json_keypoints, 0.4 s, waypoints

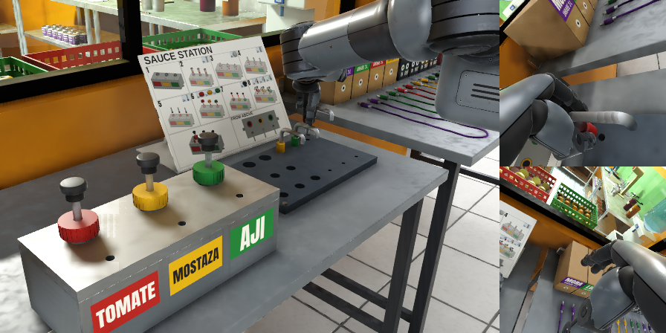R 432 -397 465, -1 0 -100, 90 -43 -1, 96, tips 17 -13 122, 29 106 123, 6 107 125, -18 107 121. L 545 -262 70, 0 0 -100, -46 89 0, 13, tips 17 -31 123, 25 -61 125, 6 -61 124, -13 -40 60. Base. Camera -67 908 543, 51 -74 -43, -82 -58 3
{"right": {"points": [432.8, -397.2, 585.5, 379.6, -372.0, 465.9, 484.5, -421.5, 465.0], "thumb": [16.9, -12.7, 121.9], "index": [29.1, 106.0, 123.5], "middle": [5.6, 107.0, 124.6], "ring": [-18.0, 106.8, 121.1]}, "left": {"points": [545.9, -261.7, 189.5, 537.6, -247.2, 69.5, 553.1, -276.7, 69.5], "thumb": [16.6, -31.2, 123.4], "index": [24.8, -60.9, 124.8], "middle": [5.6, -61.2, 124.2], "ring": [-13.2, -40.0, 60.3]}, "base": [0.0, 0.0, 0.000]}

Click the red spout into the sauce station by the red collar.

{"right": {"points": [432.6, -396.7, 585.8, 379.4, -371.5, 466.2, 484.3, -421.1, 465.4]}, "left": {"points": [546.4, -215.8, 276.1, 541.2, -207.4, 156.1, 550.4, -225.1, 156.1], "thumb": [19.6, -55.8, 113.9], "index": [23.7, -46.3, 119.8], "middle": [5.6, -50.7, 119.8], "ring": [-13.2, -41.0, 57.7]}}
